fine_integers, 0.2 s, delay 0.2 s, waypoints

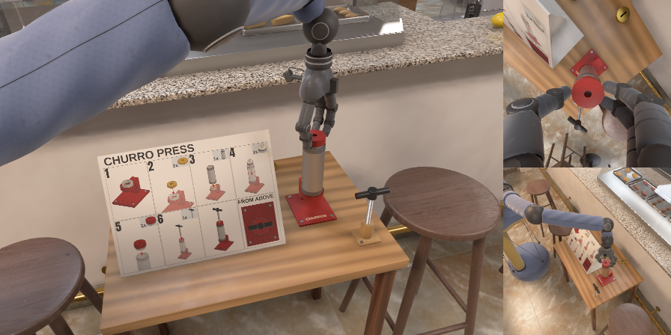R 403 -1091 255, 0 1 -100, 59 -81 0, 52, tips 0 -39 177, 15 36 178, -15 35 178. Base. Camera -351 -673 758, 78 -25 -57, -34 -94 -5
40253,-109055,25504,-29795,-9768,-57,5164,0,-3890,17682,1517,3574,17808,-1517,3473,17756,0,0,0

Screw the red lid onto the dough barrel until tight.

40226,-109066,25415,-28375,-13298,-9,5772,0,-4105,17681,1517,3868,17807,-1517,3754,17752,6,-1,6
